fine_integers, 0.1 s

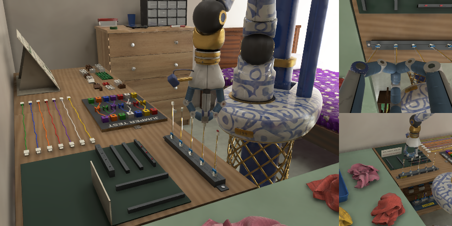R 426 -6 139, 0 0 -100, -88 -47 0, 0, tips 0 -7 133, 8 4 133, -6 4 134. Camera 1073 298 430, -79 -50 -36, -54 84 1
42627,-566,13948,-26943,16106,52,0,0,-686,13331,761,439,13298,-628,419,13376

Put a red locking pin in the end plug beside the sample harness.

42633,-559,14137,-26942,16107,50,58,0,-425,13112,269,140,12911,-139,129,13041
